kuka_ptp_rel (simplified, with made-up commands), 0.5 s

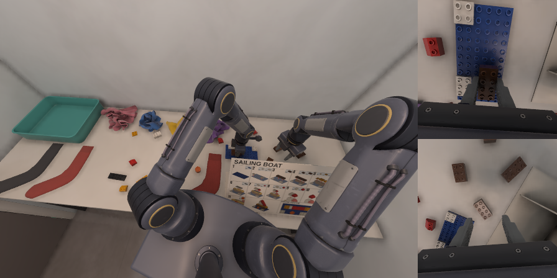R joints -15 45 -20 97 -10 40 53, 493 -201 142, 0 0 -100, -70 -71 0, 54. L joints -25 68 -9 88 -20 33 -36, 480 12 40, 0 0 -100, -97 -26 0, 31. Torso joints 587. Base. Head 20 57. Camera 40 23 808, 51 19 -84, 35 -94 0

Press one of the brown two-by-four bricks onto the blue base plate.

L: PTP_REL {A1 0.39, A2 0.83, A3 0.08, A4 -0.50, A5 -0.27, A6 -0.31, A7 -0.44}
L: GRIP(0.5)
